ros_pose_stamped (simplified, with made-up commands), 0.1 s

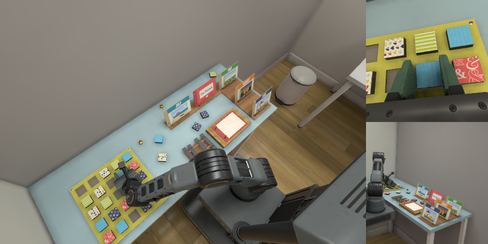R 476 395 36, 83 -3 -55, -3 -100 0, 38. Base. Camera 143 387 920, 34 -37 -86, -68 -73 5
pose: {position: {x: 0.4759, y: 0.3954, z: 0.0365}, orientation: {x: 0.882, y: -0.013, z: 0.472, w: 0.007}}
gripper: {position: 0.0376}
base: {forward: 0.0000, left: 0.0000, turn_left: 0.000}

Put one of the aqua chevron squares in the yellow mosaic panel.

pose: {position: {x: 0.4759, y: 0.3953, z: 0.0329}, orientation: {x: 0.882, y: -0.012, z: 0.471, w: 0.007}}
gripper: {position: 0.0326}
